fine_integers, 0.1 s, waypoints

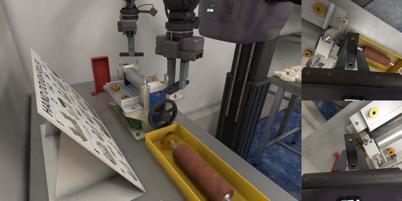R 404 -170 208, 0 0 -100, 46 89 0, 23. L 409 142 192, 0 1 -100, -38 92 1, 23. Base. Camera 696 526 391, -42 -78 -47, -88 48 -1
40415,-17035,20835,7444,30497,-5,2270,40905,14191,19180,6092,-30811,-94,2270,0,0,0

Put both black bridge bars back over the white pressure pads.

43060,-13374,22909,1376,31406,92,1284,43035,9206,22440,1267,-31357,4,1283,-17,2,0
